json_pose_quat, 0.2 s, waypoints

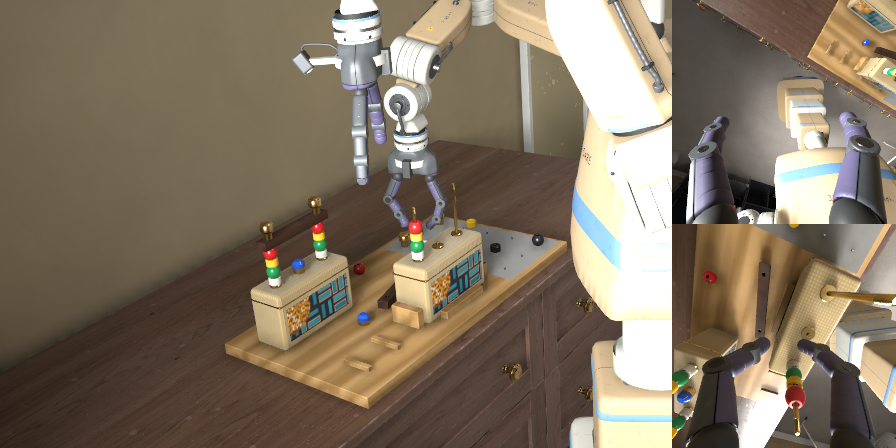R 391 -282 183, 2 -4 -100, -98 19 -3, 31, tips 0 -24 146, 0 24 147. L 374 165 474, 0 0 -100, 0 -100 0, 126, tips 0 75 146, 0 -74 147. Base. Camera 158 1274 858, 22 -89 -39, -97 -19 -12
{"right": {"position": [0.391, -0.282, 0.183], "rotation": [0.005, 0.636, -0.771, 0.022], "gripper": 0.031, "thumb": [0.000, -0.024, 0.146], "index": [0.000, 0.024, 0.147]}, "left": {"position": [0.374, 0.165, 0.474], "rotation": [0.000, -1.000, 0.000, 0.001], "gripper": 0.126, "thumb": [0.000, 0.075, 0.146], "index": [0.000, -0.074, 0.147]}, "base": [0.000, 0.000, 0.000]}

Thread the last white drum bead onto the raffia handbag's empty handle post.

{"right": {"position": [0.402, -0.327, 0.165], "rotation": [0.012, 0.692, -0.721, 0.044], "index": [0.000, 0.023, 0.146]}, "left": {"position": [0.375, 0.164, 0.474], "rotation": [0.001, -1.000, 0.000, 0.000]}}
